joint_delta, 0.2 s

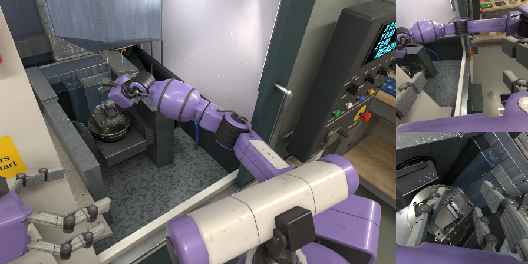R joints 108 39 -54 48 -114 48 -13, 945 -45 38, 75 30 -59, 57 -76 33, 58. L joints 56 70 40 116 -45 91 -8, 384 211 272, 15 -92 -36, -98 -17 4, 128. Torso joints 426. Camera 44 257 692, 56 -50 -66, -62 -78 7

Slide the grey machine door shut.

R501501500501500502501500 L499500502500501501500500
